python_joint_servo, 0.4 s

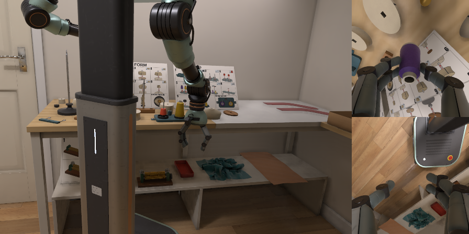R joints -43 2 98 2 -54 -90, 111 -246 767, 0 0 -100, 0 100 0, 59, tips 0 -39 145, 12 38 146, -12 38 146. L joints -30 41 115 35 -64 -89, 330 363 932, 25 -7 -96, 27 96 0, 31, tips 0 24 145, 12 -24 146, -12 -23 146. Torso joints 914. Base. Camera -798 -605 1151, 86 42 -27, 45 -89 6
right.servo_j([-0.753, 0.029, 1.702, 0.027, -0.950, -1.567])
right.gripper.move(0.059)
right.move_thumb(0.000, -0.039, 0.145)
right.move_index(0.012, 0.038, 0.146)
right.move_middle(-0.012, 0.038, 0.146)
left.servo_j([-0.531, 0.717, 2.011, 0.607, -1.124, -1.554])
left.gripper.move(0.031)
left.move_thumb(0.000, 0.024, 0.145)
left.move_index(0.012, -0.024, 0.146)
left.move_middle(-0.012, -0.023, 0.146)
torso.move(0.914)
base.move(0.000, 0.000, 0.000)

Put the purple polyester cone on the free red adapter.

right.servo_j([-0.754, 0.030, 1.702, 0.029, -0.948, -1.567])
right.gripper.move(0.060)
left.servo_j([-0.355, 0.639, 1.928, 0.625, -1.243, -1.708])
left.gripper.move(0.016)
left.move_thumb(0.000, 0.011, 0.141)
left.move_index(0.012, -0.014, 0.143)
left.move_middle(-0.012, -0.014, 0.144)
